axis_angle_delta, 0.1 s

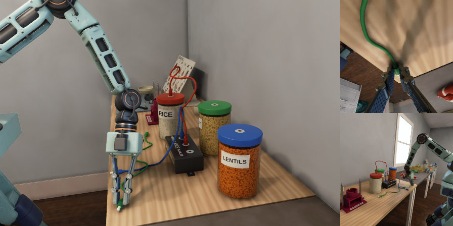R 433 -160 25, -17 -47 -86, 95 -32 -1, 14. Base. Camera 456 -828 487, 18 93 -32, 98 -20 -4

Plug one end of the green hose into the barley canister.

position: 0.1 0.0 0.3; rotation: 0.23 -0.67 -0.71 0.7; gripper: 0.0
base: 0.0 0.0 0.0
